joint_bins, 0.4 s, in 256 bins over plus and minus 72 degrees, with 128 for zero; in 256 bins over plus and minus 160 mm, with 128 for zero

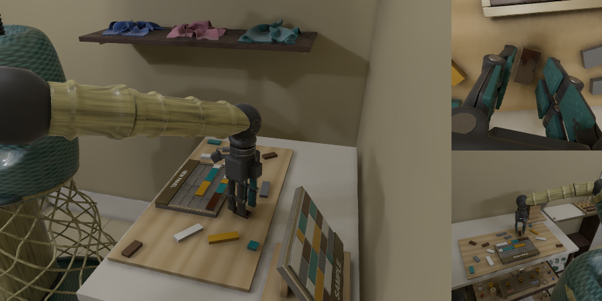R joints 114 40 56 100 -74 -70 -97, 766 -190 50, -1 1 -100, 52 86 0, 36. Torso joints 586. Base. Camera 835 -987 617, -12 88 -46, 99 13 -2

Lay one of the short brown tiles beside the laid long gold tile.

127 128 127 128 127 129 128 81 128 128 128 128
